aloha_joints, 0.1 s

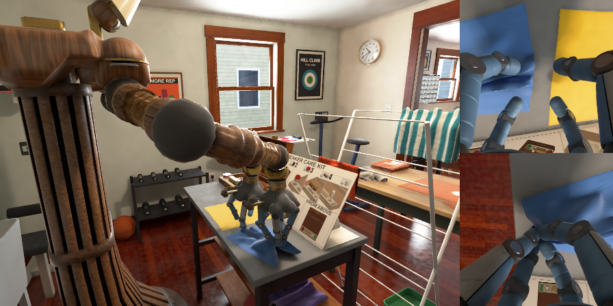R joints 90 84 -113 119 69 -76 -8, 473 -536 74, 0 -9 -100, 75 66 -6, 2, tips 0 -6 182, 17 1 177, 2 16 179, -9 4 183. L joints -23 69 -89 68 70 -93 42, 481 -328 54, 1 17 -99, -65 75 12, 68, tips 0 45 179, 43 0 179, 0 -43 178, -43 0 178. Torso joints 416. Base. Camera -6 -1088 539, 47 86 -22, 87 -49 -3
[-0.406, 1.212, -1.552, 1.183, 1.221, -1.623, 0.740, 0.35, 0.000, 0.045, 0.179, 0.043, 0.000, 0.179, 0.000, -0.043, 0.178, -0.043, 0.000, 0.178, 1.569, 1.469, -1.974, 2.071, 1.200, -1.322, -0.140, 0.01, 0.000, -0.006, 0.182, 0.017, 0.001, 0.177, 0.002, 0.016, 0.179, -0.009, 0.004, 0.183, 0.416, 0.000, 0.000, 0.000]

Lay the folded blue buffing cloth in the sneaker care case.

[-0.408, 1.206, -1.554, 1.176, 1.215, -1.615, 0.737, 0.38, 0.000, 0.047, 0.179, 0.047, 0.000, 0.179, 0.000, -0.047, 0.178, -0.047, 0.000, 0.178, 1.569, 1.469, -1.973, 2.070, 1.201, -1.322, -0.141, 0.00, 0.000, 0.011, 0.172, 0.004, 0.000, 0.170, 0.000, -0.001, 0.169, 0.016, 0.000, 0.170, 0.416, 0.000, 0.000, 0.000]
